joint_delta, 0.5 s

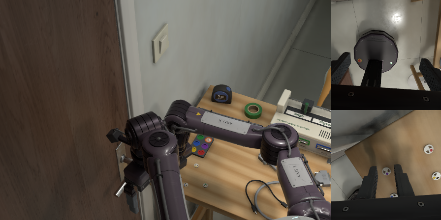R joints 86 48 -86 66 -83 -7 121, 602 -365 25, 13 -3 -99, -24 -97 0, 26. L joints 166 -12 -138 76 -17 85 -154, 437 -81 387, 0 0 -100, 0 -100 0, 110. Torso joints 627. Camera -73 463 1439, 44 -53 -73, -79 -61 -4

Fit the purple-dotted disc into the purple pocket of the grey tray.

R522501440507535530511500 L500500500499500501500500 T499
